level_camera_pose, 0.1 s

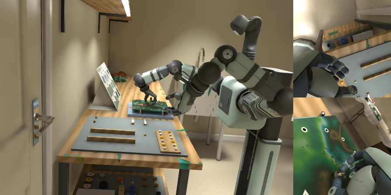R 66 450 1609, 0 100 1, 97 0 23, 8, tips 15 25 90, 16 52 92, 6 38 53, -8 36 47. L 101 233 872, -61 24 76, -15 -97 19, 25, tips 12 -21 105, 18 -58 106, 4 -58 106, -10 -58 102. Base. Camera 500, 2 24 97, 100 -9 0
R517613652500600501597500523008t500500500i500500500m500500500r500500500 L525558468439524576485403519025t500500500i500500500m500500500r500500500 B500500500

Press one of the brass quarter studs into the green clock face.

R517613653499600501588500547013t500496500i500504500m500500501
